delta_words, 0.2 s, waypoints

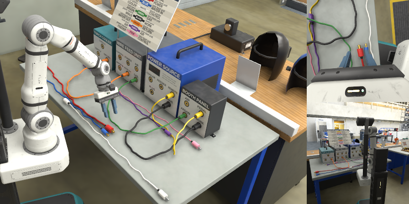R -129 1054 1344, 25 92 -31, -78 0 -63, 42. Base. Camera 1162, 4 59 81, 100 -7 0

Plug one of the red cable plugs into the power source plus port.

R left 6 down 3 near 3 cw 2 B500500500
